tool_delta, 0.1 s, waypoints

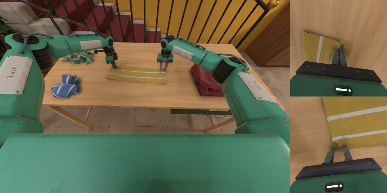R 146 542 615, 1 100 -1, -100 1 4, 30. L -250 540 632, 0 100 -1, 5 1 100, 2. Base. Head 0 57. Camera 1383, 0 84 54, 100 0 0

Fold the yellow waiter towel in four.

R500495485499499500504 L500505485500500500532 B500500500 E501495
